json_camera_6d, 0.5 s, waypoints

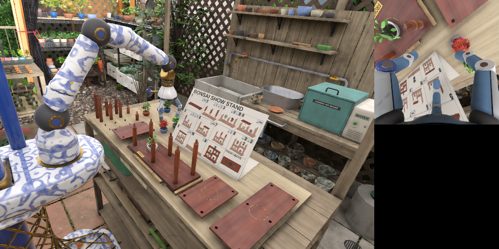R -102 -52 1116, -6 89 44, 46 -37 81, 83, tips 0 -50 147, 43 24 147, -43 25 147. Base. Camera 640, 8 -89 -46
{"arm": {"position": [-0.102, -0.052, 1.116], "rotation": [-0.886, -0.255, 0.387, 0.459, -0.369, 0.808], "gripper": 0.083, "thumb": [0.000, -0.050, 0.147], "index": [0.043, 0.024, 0.147], "middle": [-0.043, 0.025, 0.147]}, "base": [0.000, 0.000, 0.000]}

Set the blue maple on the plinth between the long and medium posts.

{"arm": {"position": [-0.124, -0.050, 1.199], "rotation": [-0.885, -0.263, 0.383, 0.460, -0.377, 0.804], "gripper": 0.084, "thumb": [0.000, -0.050, 0.147], "index": [0.044, 0.025, 0.147], "middle": [-0.043, 0.025, 0.147]}, "base": [0.000, 0.000, 0.000]}
